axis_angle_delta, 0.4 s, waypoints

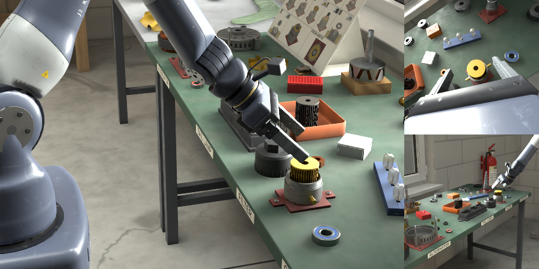R 569 116 119, 70 -23 -68, -32 -95 -1, 96. Camera 121 -892 649, 23 87 -43, 97 -26 0

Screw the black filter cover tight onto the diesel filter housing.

position: 0.1 5.8 0.8; rotation: 0.37 0.78 -0.51 27.6
